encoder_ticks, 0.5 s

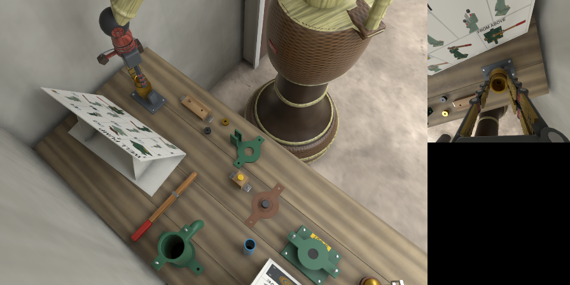R joints 5 40 22 75 0 43 168, 708 -53 943, 0 0 -100, 14 -99 0, 41. Torso joints 321. Camera 709 712 1975, -12 -38 -92, -91 42 -6
2100,2498,2297,2900,2048,2543,3956,41,321

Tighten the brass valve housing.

2100,2500,2297,2899,2047,2544,3957,54,321
